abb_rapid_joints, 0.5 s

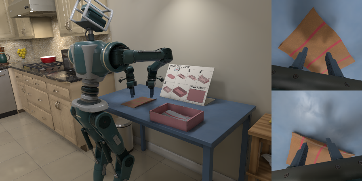R joints 87 27 -114 91 89 -62 -60, 459 -99 871, -2 6 -100, -82 -58 -2, 48. L joints 78 22 -105 108 68 -72 37, 368 24 872, 6 -6 -100, 81 58 2, 48. Torso joints 455. Base. Camera -702 -1204 1374, 64 72 -28, 73 -68 -7
T_ROB_R: MoveAbsJ [87.2,26.6,-114.1,91.5,89.0,-62.0,-60.3], vmax, fine, tool0;
T_ROB_R: g_MoveTo 48.4;
T_ROB_L: MoveAbsJ [77.5,21.5,-105.2,108.0,68.4,-72.0,36.8], vmax, fine, tool0;
T_ROB_L: g_MoveTo 47.5;
Set_torso [454.9];
Set_base [0.0,0.0,0.0];

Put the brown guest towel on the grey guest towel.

T_ROB_R: MoveAbsJ [87.5,25.8,-115.0,96.4,87.3,-60.6,-34.7], vmax, fine, tool0;
T_ROB_L: MoveAbsJ [79.3,25.4,-105.5,103.5,75.4,-68.1,7.0], vmax, fine, tool0;
